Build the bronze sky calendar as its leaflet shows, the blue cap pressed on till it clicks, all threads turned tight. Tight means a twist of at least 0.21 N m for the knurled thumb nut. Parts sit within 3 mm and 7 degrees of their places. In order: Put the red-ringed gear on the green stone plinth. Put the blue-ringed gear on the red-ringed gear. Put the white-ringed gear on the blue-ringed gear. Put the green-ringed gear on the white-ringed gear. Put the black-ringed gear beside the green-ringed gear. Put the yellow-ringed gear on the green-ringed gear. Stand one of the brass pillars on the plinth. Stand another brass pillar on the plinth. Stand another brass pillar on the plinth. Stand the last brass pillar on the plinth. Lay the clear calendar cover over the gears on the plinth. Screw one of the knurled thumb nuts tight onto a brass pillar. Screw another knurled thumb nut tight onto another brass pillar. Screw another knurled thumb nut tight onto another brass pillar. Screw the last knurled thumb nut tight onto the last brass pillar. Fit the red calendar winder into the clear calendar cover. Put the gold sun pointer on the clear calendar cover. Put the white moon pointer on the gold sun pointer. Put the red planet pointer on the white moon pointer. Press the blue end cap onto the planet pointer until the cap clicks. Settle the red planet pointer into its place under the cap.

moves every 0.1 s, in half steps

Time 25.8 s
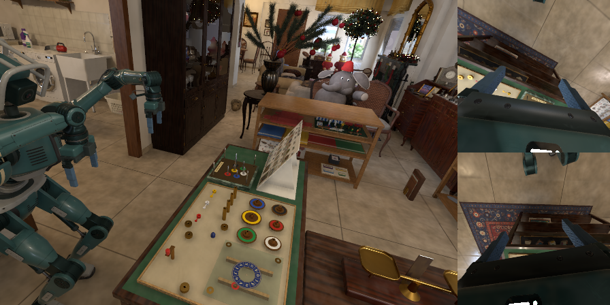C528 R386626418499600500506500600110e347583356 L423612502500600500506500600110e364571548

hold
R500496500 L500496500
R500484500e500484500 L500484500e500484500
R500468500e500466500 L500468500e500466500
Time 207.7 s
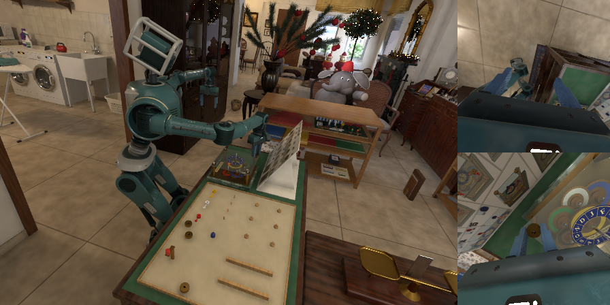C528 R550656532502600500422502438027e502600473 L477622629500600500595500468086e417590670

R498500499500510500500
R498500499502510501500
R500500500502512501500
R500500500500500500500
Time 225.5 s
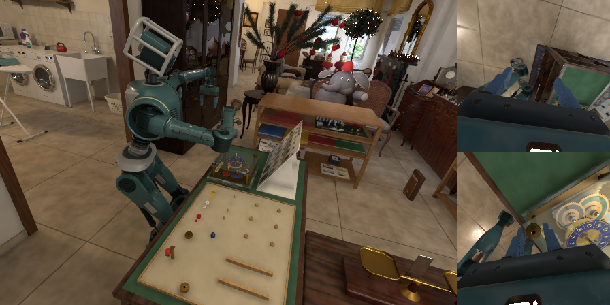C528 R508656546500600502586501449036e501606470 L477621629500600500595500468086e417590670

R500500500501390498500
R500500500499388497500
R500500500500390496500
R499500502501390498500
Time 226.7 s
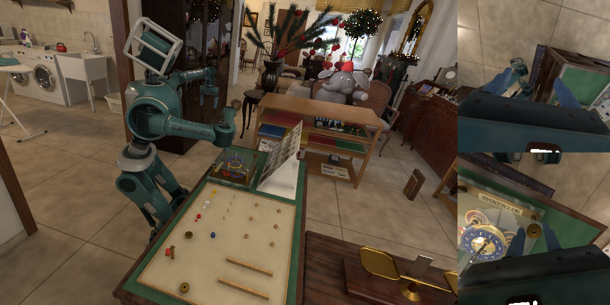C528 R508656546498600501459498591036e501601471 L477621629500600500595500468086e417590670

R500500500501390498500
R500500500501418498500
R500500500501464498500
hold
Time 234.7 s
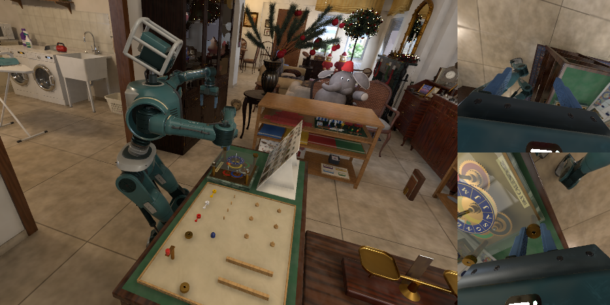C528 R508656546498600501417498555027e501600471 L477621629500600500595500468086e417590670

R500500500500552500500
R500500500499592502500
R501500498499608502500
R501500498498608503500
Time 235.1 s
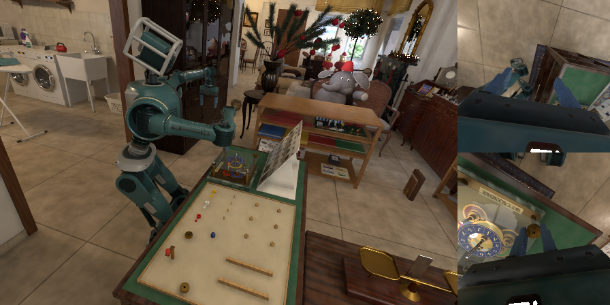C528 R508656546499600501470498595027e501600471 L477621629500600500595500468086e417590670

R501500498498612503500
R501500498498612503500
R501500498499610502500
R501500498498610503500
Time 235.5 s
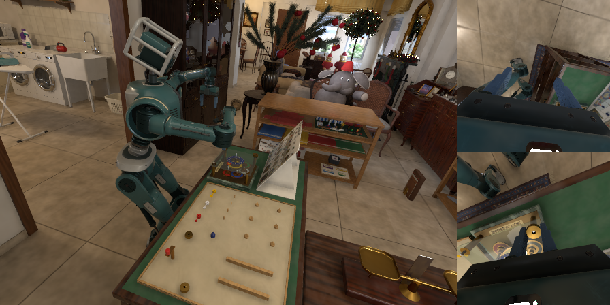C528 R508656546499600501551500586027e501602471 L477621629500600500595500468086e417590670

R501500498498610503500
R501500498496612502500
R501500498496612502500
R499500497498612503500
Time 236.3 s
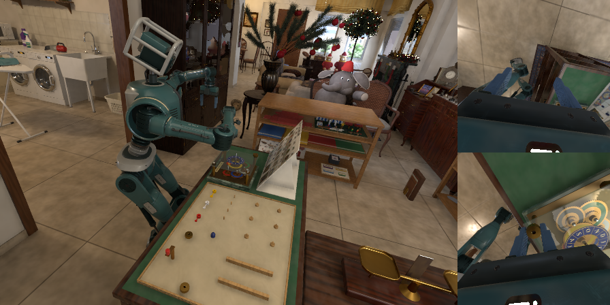C528 R508657546499600501579501439027e501605471 L477621629500600500595500468086e417590670

R499498497499612506500
R499498497499612506500
R499498497498610503500
R499498497498610503500
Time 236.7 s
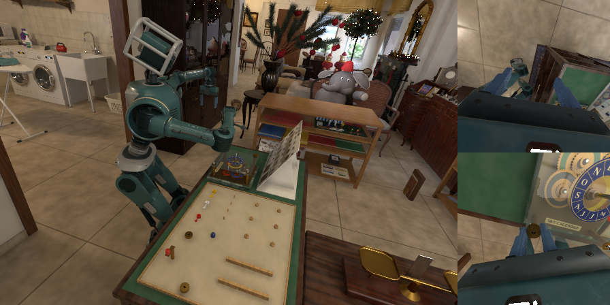C528 R508657546498600501507501400027e501606471 L477621629500600500595500468086e417590670

R499498497498612503500
R499498497498612503500
R501498498498612503500
R501498498498610503500e496518502
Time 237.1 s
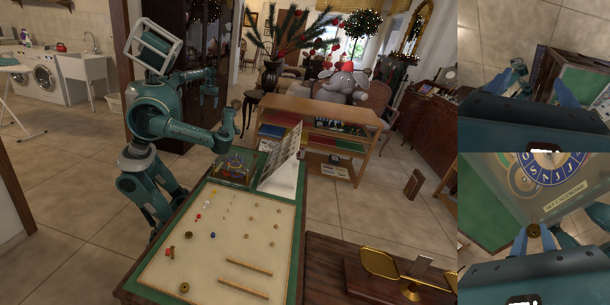C528 R508657546498600502430500429027e500609471 L477621629500600500595500468086e417590670

R501498498498610503500
R501498498498602503500
R501498498498560503500
hold
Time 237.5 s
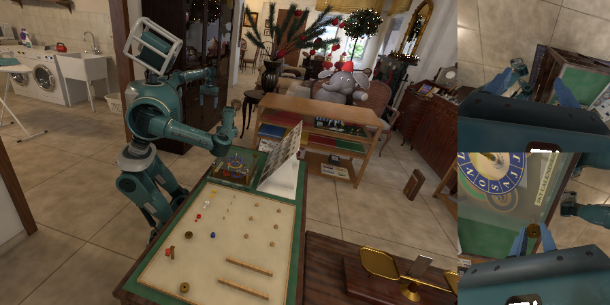C528 R508657546499600502402499479026e499612471 L477621629500600500595500468086e417590670

R501498498499502502500
hold
R501498498499500502510
hold
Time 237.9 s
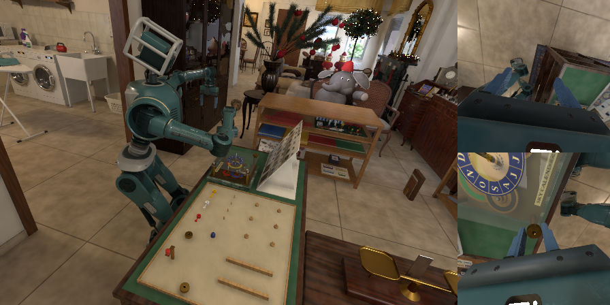C528 R508656546498600502402499480036e499612471 L477621629500600500595500468086e417590670

hold
hold
R500500500500488500500
R500500500501448498500
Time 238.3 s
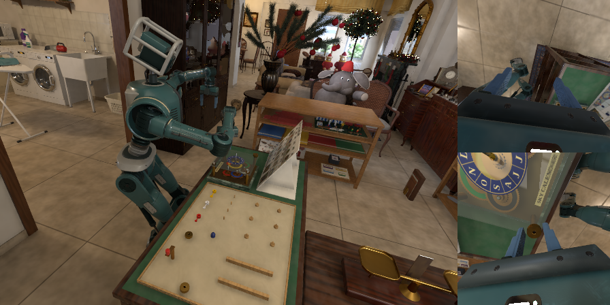C528 R508656546498600502404499471036e499612471 L477621629500600500595500468086e417590670

R500500500502408497500
R500500500500392496500
R500500500500390496500
R499500502501388498500
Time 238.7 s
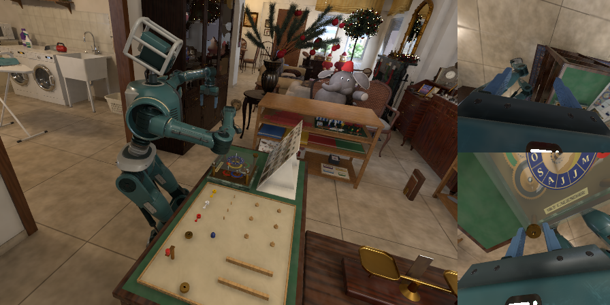C528 R508656546499600501455501410036e500609471 L477621629500600500595500468086e417590670

R498502499501388498500
R500500500500390496500
R500498500500390496500
R499500502502390497500
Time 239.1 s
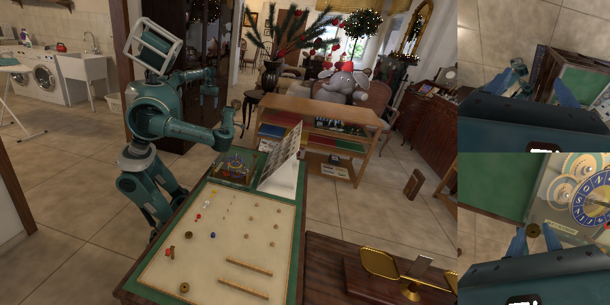C528 R508656546499600501538501407036e501606471 L477621629500600500595500468086e417590670

R500500500502390497500
R500500500502390497500
R500500500502390497500
R500500500502390497500
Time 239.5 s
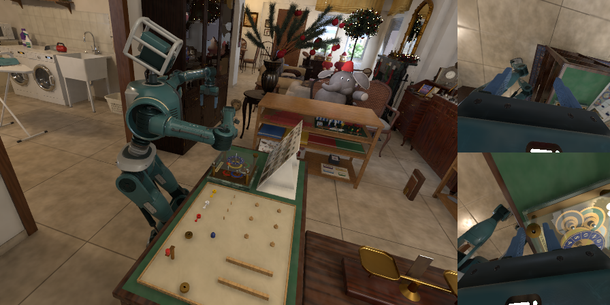C528 R508656546500600502594501466036e501604470 L477621629500600500595500468086e417590670

R500500500499390497500
R500500500499388497500
R502500501502388497500
R500500500502390497500
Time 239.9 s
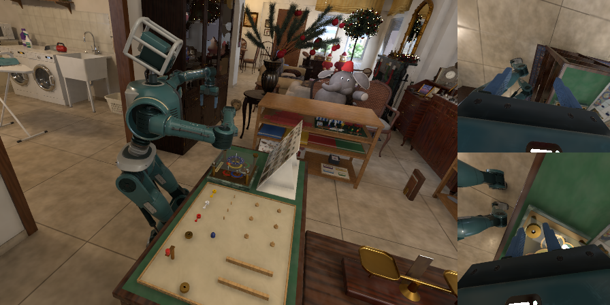C528 R508656546499600503588499548036e501603470 L477621629500600500595500468086e417590670

R500500500502390497500
R500500500502390497500
R500500500500388496500
R500500500499390497500
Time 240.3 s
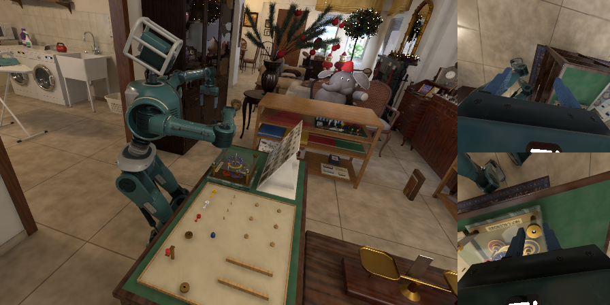C528 R508656546499600503522498597036e501601470 L477621629500600500595500468086e417590670

R500500500501388498500
R500500500502390497500
R500500500502388497500
R500500500500388496500
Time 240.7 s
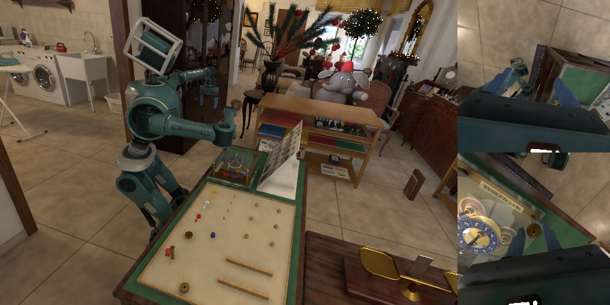C528 R508656546498600503450497587036e501600470 L477621629500600500595500468086e417590670

R500500500500402496500
R498500499501442498500
R498500499500480500500
R500500500
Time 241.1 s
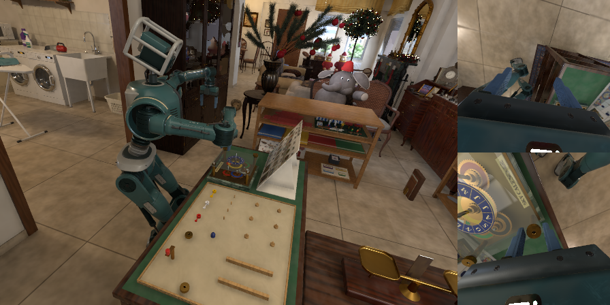C528 R508657546498600502416497554036e501600470 L477621629500600500595500468086e417590670

hold
R500500500500502500464
hold
R500500500500500500500
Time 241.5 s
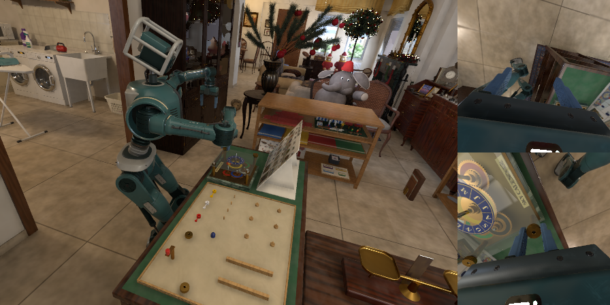C528 R508656546498600502416497555028e501600470 L477621629500600500595500468086e417590670

hold
R500500500500510500500
R500500500499552502500
R500500500498592503500
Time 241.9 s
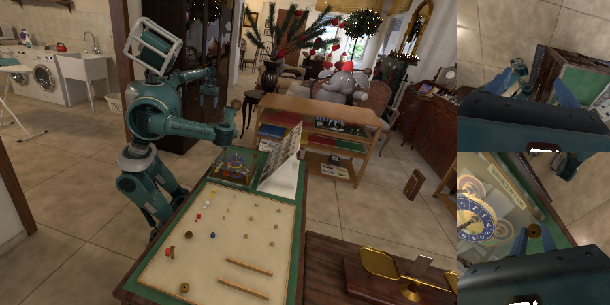C528 R508657546498600502434497575027e501600470 L477621629500600500595500468086e417590670

R500500500498608503500
R500500500500610504500
R500500500500610504500
R501500498500610504500
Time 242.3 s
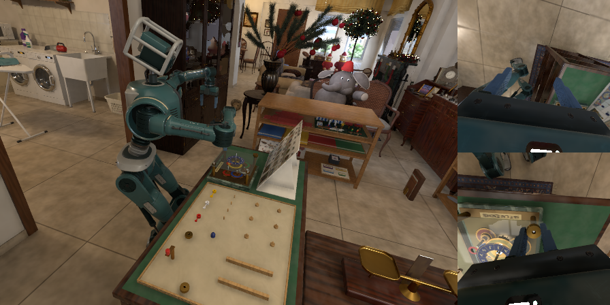C528 R508657546498600502512498599027e501601470 L477621629500600500595500468086e417590670

R501500498500610504500
R501500498497610505500
R501500498497610505500
R501500498498610503500
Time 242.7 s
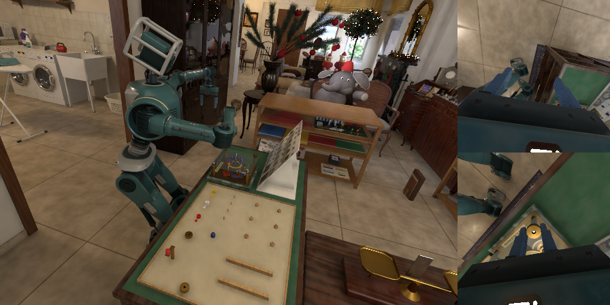C528 R508657546498600503582500557027e501602470 L477621629500600500595500468086e417590670

R501500498497612505500
R501500498497612505500
R501500498497610505500
R499500497497610505500
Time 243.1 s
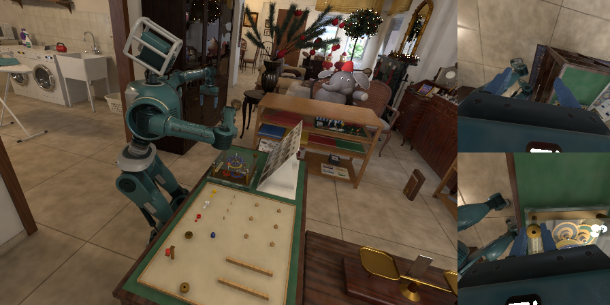C528 R508657546499600503597502477027e501603470 L477621629500600500595500468086e417590670

R499500497499612506500
R499500497499612506500
R499500497499612506500
R499500497499610506500
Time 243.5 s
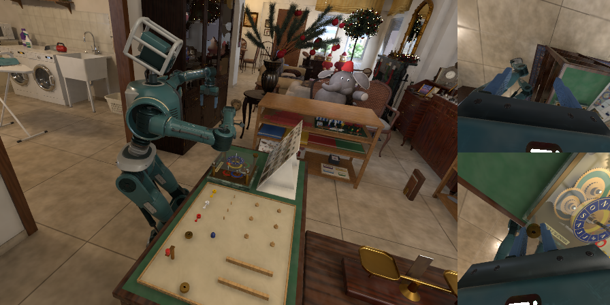C528 R508657546499600502547502412027e501605470 L477622629500600500595500468086e417590670

R499500497499610506500
R499500497500610504500
R499498497500610504500
R499498497499610506500
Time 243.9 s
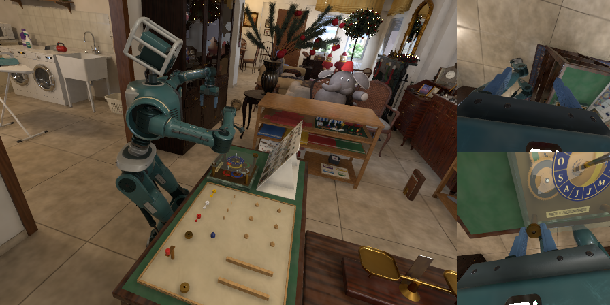C528 R508657546498600503465502406027e500607470 L477622629500600500595500468086e417590670

R501498498497612505500
R501498498497612505500
R501500498498612503500
R501500498498600503500
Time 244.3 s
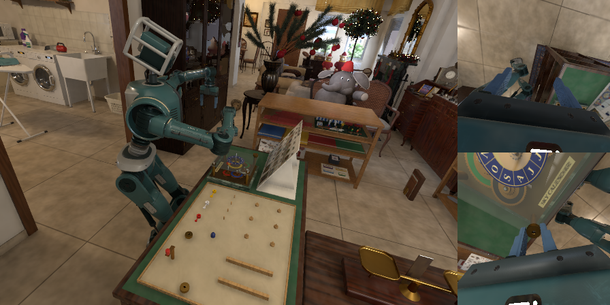C528 R508657546499600503407500463027e500610470 L477621629500600500595500468086e417590670

R501500498498560503500
hold
R500500500499502502500
hold
hold
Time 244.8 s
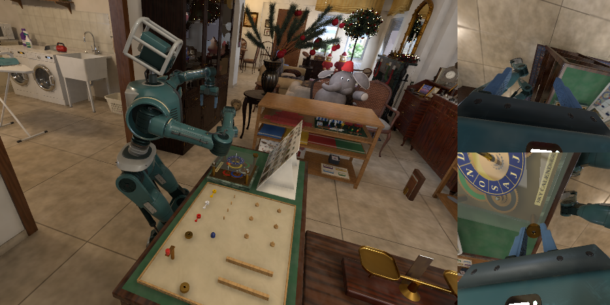C528 R508657546499600503402499479027e500611471 L477621629500600500595500468086e417590670

R501500498499500502510
R501500498499500502509
hold
R499498502
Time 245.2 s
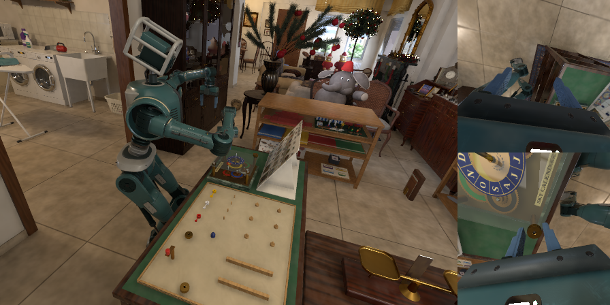C528 R508657546498600502402499480036e500611471 L477621629500600500595500468086e417590670

R499498502500488500500
R500500500501448498500
R500502500502408497500
R500500500500390496500
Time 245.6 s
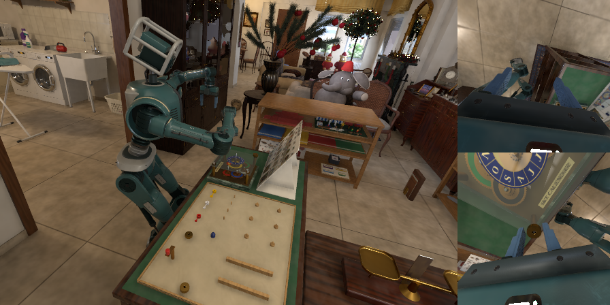C528 R508656546498600502416500445036e500609471 L477621629500600500595500468086e417590670

R500500500500386496500
R500500500500388496500
R500500500502388497500
R499500502502388497500
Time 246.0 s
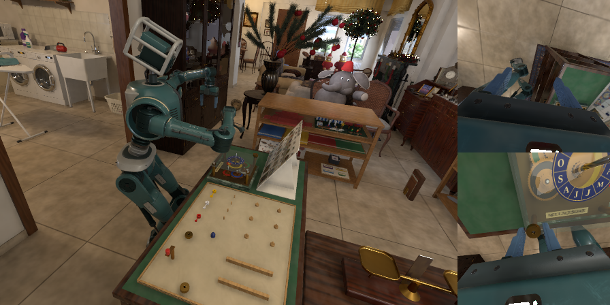C528 R508656546499600502487502401036e501607470 L477621629500600500595500468086e417590670

R500500500500388496500
R500500500500390496500
R500500500502388497500
R500500500502386497500
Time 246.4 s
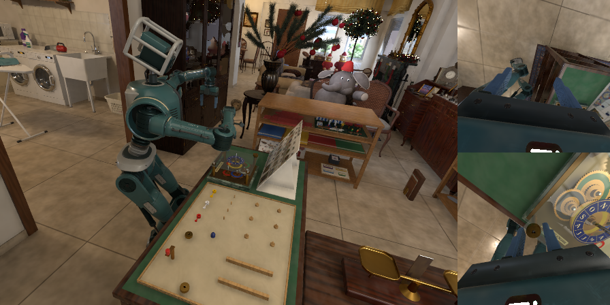C528 R508657546499600502566502425036e501604470 L477621629500600500595500468086e417590670

R500500500500388496500
R500500500500388496500
R500500500502388497500
R500500500502388497500
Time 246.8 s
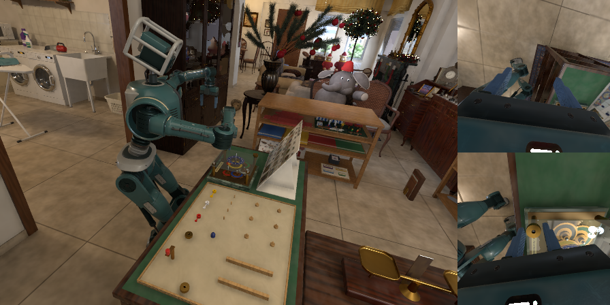C528 R508657546499600503600501501036e501603470 L477621629500600500595500468086e417590670

R500500500500388496500
R500500500500386496500
R500500500502388497500
R500500500502388497500
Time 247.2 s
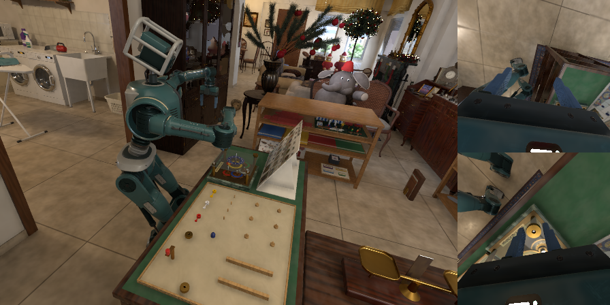C528 R508657546499600503565498576036e501601469 L477621629500600500595500468086e417590670

R500500500500388496500
R500500500500388496500
R500500500499398497500
R500500500501440498500
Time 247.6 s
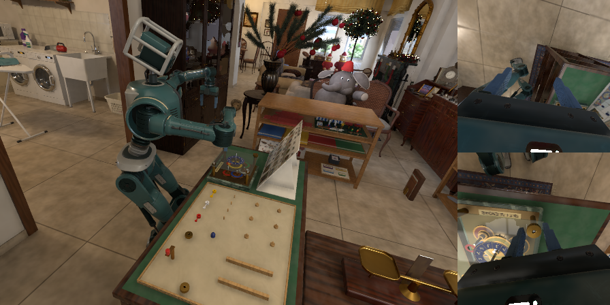C528 R508657546498600503488497599036e501600470 L477621629500600500595500468086e417590670

R500500500500480500500
hold
hold
R500498500500502500464
